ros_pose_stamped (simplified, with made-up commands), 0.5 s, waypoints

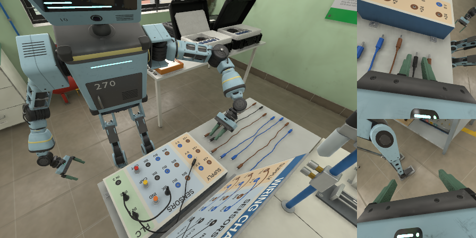R 75 -374 481, 27 63 -73, 90 -44 -5, 110. L 456 388 851, 13 -75 -65, -98 -17 1, 27. Base. Camera 873 -62 1512, -64 35 -69, 46 89 3
right_pose: {position: {x: 0.0750, y: -0.3739, z: 0.4814}, orientation: {x: -0.794, y: -0.484, z: -0.299, w: 0.214}}
right_gripper: {position: 0.1100}
left_pose: {position: {x: 0.4559, y: 0.3875, z: 0.8506}, orientation: {x: 0.696, y: -0.582, z: 0.320, w: 0.272}}
left_gripper: {position: 0.0265}
base: {forward: 0.0000, left: 0.0000, turn_left: 0.000}

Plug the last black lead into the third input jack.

right_pose: {position: {x: 0.0749, y: -0.3737, z: 0.4813}, orientation: {x: -0.794, y: -0.484, z: -0.299, w: 0.214}}
left_pose: {position: {x: 0.4562, y: 0.3871, z: 0.8319}, orientation: {x: 0.694, y: -0.583, z: 0.323, w: 0.271}}
base: {forward: 0.0000, left: 0.0002, turn_left: 0.000}
